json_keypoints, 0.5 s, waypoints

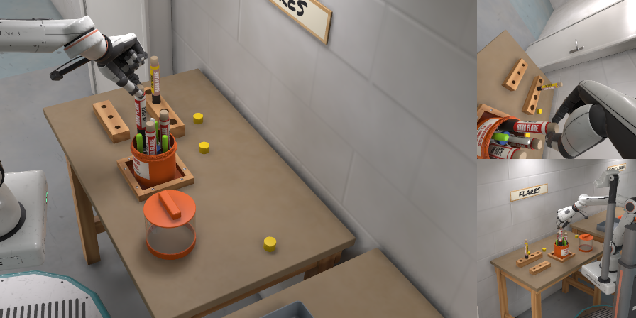R 457 212 294, 54 -2 -84, 3 100 0, 9, tips 22 44 176, 22 85 178, 9 64 89, -15 61 79, -31 59 72. Camera 409 -1142 1192, 18 74 -65, 98 -20 5
{"arm": {"points": [393.1, 214.3, 395.1, 456.9, 197.5, 293.9, 457.8, 226.6, 293.8], "thumb": [21.6, 44.4, 176.0], "index": [22.2, 85.3, 177.6], "middle": [9.3, 64.4, 88.9], "ring": [-14.6, 61.0, 79.3], "little": [-31.2, 59.4, 72.1]}}

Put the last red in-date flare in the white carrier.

{"arm": {"points": [392.7, 214.1, 385.7, 456.7, 201.9, 284.4, 457.3, 221.9, 284.4], "thumb": [21.7, 54.2, 174.1], "index": [23.5, 76.1, 174.8], "middle": [9.2, 64.4, 88.8], "ring": [-15.0, 61.5, 78.9], "little": [-30.5, 59.3, 72.1]}}
